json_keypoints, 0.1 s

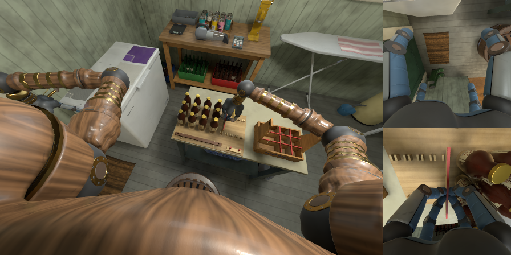R 612 -134 119, 0 10 -99, 76 65 7, 6, tips 0 -13 177, 13 1 178, 1 12 177, -12 -2 177. L 334 811 237, -1 0 -100, 61 -80 0, 195, tips 0 110 179, 110 0 179, 0 -110 179, -110 0 179. Base. Camera 100 14 879, 45 9 -89, 19 -98 0
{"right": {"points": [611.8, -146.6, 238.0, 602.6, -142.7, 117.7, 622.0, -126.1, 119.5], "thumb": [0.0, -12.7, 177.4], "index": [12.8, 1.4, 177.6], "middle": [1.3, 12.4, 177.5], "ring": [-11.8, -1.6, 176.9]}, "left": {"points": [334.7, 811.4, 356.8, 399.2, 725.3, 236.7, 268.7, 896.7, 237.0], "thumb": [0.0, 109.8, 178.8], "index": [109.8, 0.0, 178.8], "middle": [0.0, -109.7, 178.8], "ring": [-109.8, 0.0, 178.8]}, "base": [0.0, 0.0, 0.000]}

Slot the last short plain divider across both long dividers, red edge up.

{"right": {"points": [610.2, -157.1, 287.4, 603.0, -151.5, 167.3, 618.1, -138.5, 168.6], "thumb": [0.0, -0.3, 169.8], "index": [-5.0, -1.6, 166.7], "middle": [-1.6, -5.2, 166.6], "ring": [3.2, 1.5, 167.9]}, "base": [0.0, 0.1, 0.000]}
